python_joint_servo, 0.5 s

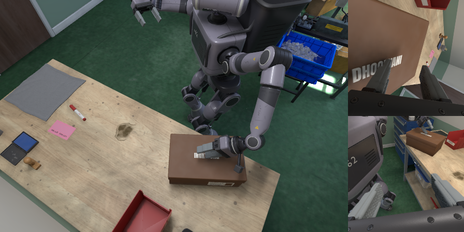R joints 78 37 -40 94 -47 90 -54, 381 -100 304, -32 84 -44, 87 45 21, 94. L joints 4 141 -69 96 44 58 -28, 314 608 163, 76 -24 -61, 58 -18 80, 56. Torso joints 359. Camera 514 895 977, -13 -51 -85, -97 25 0
right.servo_j([1.357, 0.649, -0.690, 1.643, -0.817, 1.566, -0.943])
right.gripper.move(0.094)
left.servo_j([0.076, 2.460, -1.210, 1.672, 0.762, 1.008, -0.484])
left.gripper.move(0.056)
torso.move(0.359)

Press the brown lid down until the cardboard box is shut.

right.servo_j([1.360, 0.644, -0.693, 1.638, -0.819, 1.566, -0.943])
left.servo_j([0.081, 2.417, -1.210, 1.676, 0.763, 0.974, -0.515])
